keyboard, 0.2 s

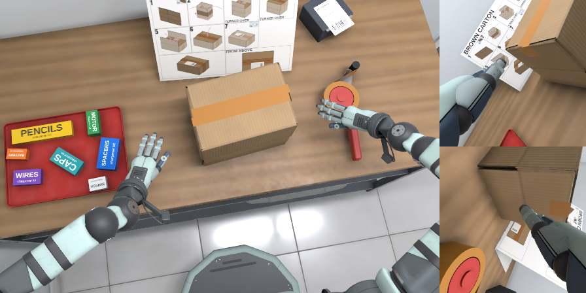R 369 1082 388, 15 77 62, -98 5 17, 24, tips 47 87 62, 22 120 82, 4 129 86, -15 121 82. L -161 1011 204, 2 99 16, -18 16 -97, 25, tips 47 -87 62, 23 -120 82, 4 -129 86, -15 -122 82. Base. Camera 1222, 1 97 26, 100 -1 0

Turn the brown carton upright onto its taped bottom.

R> a14 r19 w10 k7 e9 j8 thumb 1 0 0
